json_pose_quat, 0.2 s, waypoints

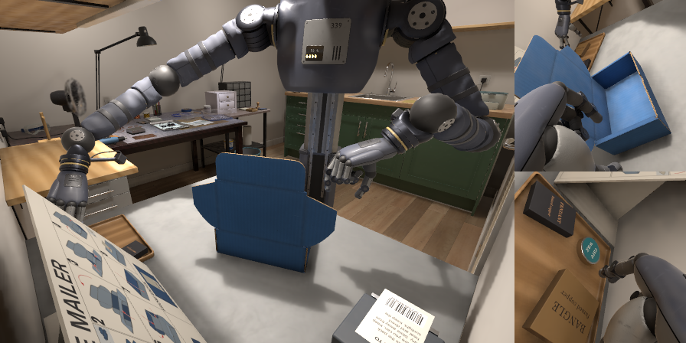R 578 -527 65, 26 -22 -94, 64 77 0, 96, tips 15 -12 123, 24 104 125, 6 106 125, -10 40 66, -22 39 60. L 382 97 180, 3 -15 -99, -16 97 -16, 34, tips 15 -13 124, 15 -81 125, 6 -43 74, -10 -40 66, -22 -39 59. Base. Camera 932 77 440, -87 -30 -39, -32 95 0
{"right": {"position": [0.578, -0.527, 0.065], "rotation": [0.163, 0.337, 0.925, -0.058], "gripper": 0.096, "thumb": [0.015, -0.012, 0.123], "index": [0.024, 0.104, 0.125], "middle": [0.006, 0.106, 0.125], "ring": [-0.010, 0.040, 0.066], "little": [-0.022, 0.039, 0.060]}, "left": {"position": [0.382, 0.097, 0.180], "rotation": [0.010, -0.082, 0.994, -0.078], "gripper": 0.034, "thumb": [0.015, -0.013, 0.124], "index": [0.015, -0.081, 0.125], "middle": [0.006, -0.043, 0.074], "ring": [-0.010, -0.040, 0.066], "little": [-0.022, -0.039, 0.059]}, "base": [0.000, 0.000, 0.000]}

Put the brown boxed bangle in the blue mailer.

{"right": {"position": [0.577, -0.526, 0.048], "rotation": [0.162, 0.337, 0.925, -0.058], "index": [0.024, 0.106, 0.124], "little": [-0.022, 0.039, 0.059]}, "left": {"rotation": [0.011, -0.083, 0.994, -0.075], "ring": [-0.011, -0.040, 0.066], "little": [-0.021, -0.039, 0.059]}, "base": [0.001, 0.000, 0.000]}
